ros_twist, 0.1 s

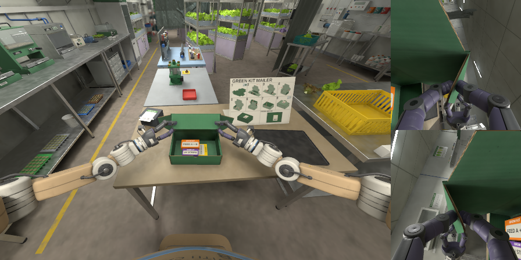R 537 -98 208, 64 76 9, 15 0 -99, 0, tips 0 -5 145, 0 9 146. L 538 94 207, 63 -77 10, -15 0 99, 0, tips 0 6 145, 0 -8 146. Base. Head 0 44. Camera 100 0 598, 72 0 -70, 0 -100 0

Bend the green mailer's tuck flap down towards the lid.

right_twist: {linear: {x: 0.010, y: -0.001, z: -0.010}, angular: {x: -0.01, y: -0.38, z: -0.03}}
right_gripper: {position: 0.000}
right_thumb: {thumb_x: 0.000, thumb_y: 0.000, thumb_z: 0.000}
right_index: {index_x: 0.000, index_y: 0.000, index_z: 0.000}
left_twist: {linear: {x: 0.010, y: -0.001, z: -0.010}, angular: {x: -0.01, y: -0.41, z: -0.01}}
left_gripper: {position: 0.000}
left_thumb: {thumb_x: 0.000, thumb_y: 0.000, thumb_z: 0.000}
left_index: {index_x: 0.000, index_y: 0.000, index_z: 0.000}
cmd_vel: {linear: {x: 0.000, y: 0.000}, angular: {z: 0.00}}
head: {pan: 0.00, tilt: 0.00}
